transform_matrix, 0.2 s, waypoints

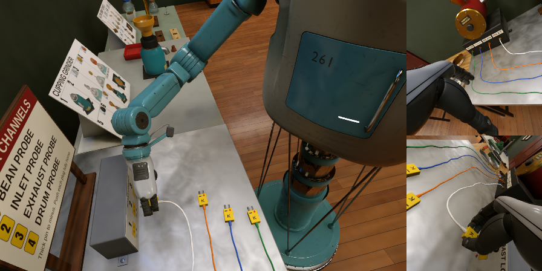R 511 -233 63, 5 -4 -100, 59 81 0, 19, tips 15 29 124, 20 63 125, 4 63 125. L 428 221 245, 0 0 -100, -100 0 0, 96, tips 15 12 123, 21 -106 124, 4 -106 125. Base. Camera 595 96 600, -46 -53 -72, -69 72 -9
right matrix: -0.804 0.592 0.054 0.511 0.591 0.806 -0.043 -0.233 -0.069 -0.003 -0.998 0.063; gripper: 0.019; thumb: 0.015 0.029 0.124; index: 0.020 0.063 0.125; middle: 0.004 0.063 0.125
left matrix: 0.000 -1.000 0.000 0.428 -1.000 0.000 0.000 0.221 0.000 0.000 -1.000 0.245; gripper: 0.096; thumb: 0.015 0.012 0.123; index: 0.021 -0.106 0.124; middle: 0.004 -0.106 0.125
base: 0.000 0.000 0.000

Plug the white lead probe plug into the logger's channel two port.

right matrix: -0.823 0.565 0.061 0.518 0.564 0.825 -0.034 -0.237 -0.070 0.006 -0.998 0.054; gripper: 0.004; thumb: 0.018 0.057 0.113; index: 0.020 0.046 0.119; middle: 0.004 0.054 0.121
